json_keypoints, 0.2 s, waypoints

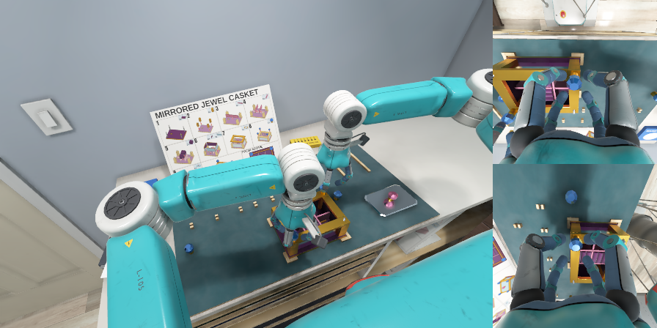R 427 -123 137, -1 0 -100, -73 69 1, 40, tips 0 -27 123, 26 0 123, 0 27 123, -26 0 123. L 329 35 119, -1 0 -100, -71 71 1, 38, tips 0 26 123, 25 0 124, 0 -25 123, -25 0 123. Base. Camera 93 191 611, 71 -19 -68, -33 -94 -9
{"right": {"points": [427.9, -123.6, 257.3, 448.9, -143.5, 137.1, 405.4, -102.6, 137.5], "thumb": [0.0, -26.5, 122.7], "index": [26.4, 0.0, 123.1], "middle": [0.0, 26.6, 122.9], "ring": [-26.4, 0.0, 123.4]}, "left": {"points": [329.6, 34.4, 239.3, 308.3, 55.0, 119.5, 349.0, 14.1, 119.1], "thumb": [0.0, 25.6, 123.1], "index": [25.3, 0.0, 123.5], "middle": [0.0, -25.5, 123.4], "ring": [-25.4, 0.0, 123.4]}, "base": [0.0, 0.0, 0.000]}

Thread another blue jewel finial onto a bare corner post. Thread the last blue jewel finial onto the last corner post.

{"right": {"points": [431.6, -148.8, 264.2, 458.8, -159.3, 143.9, 402.3, -138.0, 144.4], "thumb": [0.0, -26.4, 122.7], "index": [26.3, 0.0, 123.0], "middle": [0.0, 27.2, 122.9], "ring": [-26.3, 0.0, 123.4]}, "left": {"points": [336.0, 49.1, 261.8, 311.5, 66.2, 141.8, 359.1, 30.6, 141.7], "thumb": [0.0, 26.1, 123.1], "index": [26.3, 0.0, 123.5], "middle": [0.0, -26.4, 123.3], "ring": [-25.5, 0.0, 123.4]}, "base": [0.2, 0.0, 0.000]}
